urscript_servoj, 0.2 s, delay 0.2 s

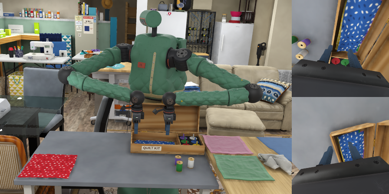R joints 80 16 -99 111 -101 84 -20, 563 139 144, -6 -3 -100, -89 -45 7, 50. L joints 50 71 -71 137 71 -86 1, 479 310 143, -6 -3 -100, -89 -45 6, 49. Torso joints 773. Base. Camera 2055 881 836, -87 -40 -28, -43 90 5
servoj([1.3908, 0.2761, -1.7275, 1.9397, -1.7543, 1.4633, -0.3564]) # right
rq_move(140) # right
servoj([0.8676, 1.2436, -1.2312, 2.3900, 1.2364, -1.5029, 0.0186]) # left
rq_move(141) # left
set_torso([0.773])
set_base([0.000, 0.000, 0.0000])

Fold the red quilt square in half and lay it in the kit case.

servoj([1.4120, 0.3810, -1.7204, 1.8967, -1.7535, 1.4424, -0.5030]) # right
servoj([0.9432, 1.0560, -1.2426, 2.2783, 1.2317, -1.5909, 0.0685]) # left
rq_move(140) # left
set_base([0.000, 0.000, 0.0004])
